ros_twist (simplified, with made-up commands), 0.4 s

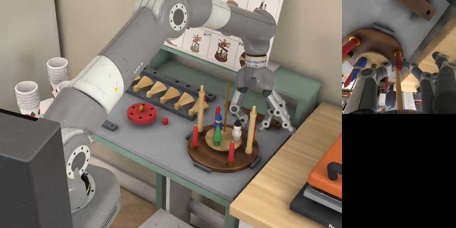R 659 -279 103, -28 -13 -95, 11 -99 10, 12, tips 0 -19 175, 30 94 176, 0 16 178, -30 108 170. Camera -658 -502 1095, 76 28 -59, 35 -94 2

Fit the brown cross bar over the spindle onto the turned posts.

twist: {linear: {x: 0.005, y: 0.003, z: 0.067}, angular: {x: 0.00, y: 0.00, z: 0.00}}
gripper: {position: 0.025}
thumb: {thumb_x: 0.000, thumb_y: -0.015, thumb_z: 0.000}
index: {index_x: 0.000, index_y: 0.042, index_z: -0.022}
middle: {middle_x: 0.000, middle_y: 0.016, middle_z: 0.000}
ring: {ring_x: 0.000, ring_y: 0.025, ring_z: -0.021}
